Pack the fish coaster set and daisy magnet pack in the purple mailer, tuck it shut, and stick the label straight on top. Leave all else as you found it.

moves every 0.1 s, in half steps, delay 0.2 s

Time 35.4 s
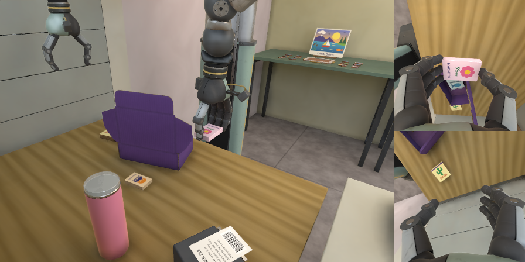C527 R398540455500600501421500438084t500449645i523550646m500550646r477550646e449433425 L509571406496600503441500419068t500547645i523461646m500461647r477461646e563454386

R496470498e525448498 L498468497e525454498
R496478498e525454498 L496476498e523458499
R496488498 L496486498
hold
L499504498
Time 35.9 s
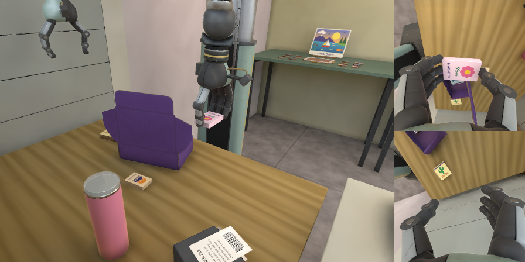C527 R398532455500600501421500438084t500449645i523550646m500550646r477550646e448425425 L509563405496600503441500419068t500547645i523461646m500461647r477461646e562445386

hold
hold
hold
R496522491499492498500 L498502501500496500500
R494544480500486500500 L498502504502488499500
R489566469500478500500 L500504507501480497500
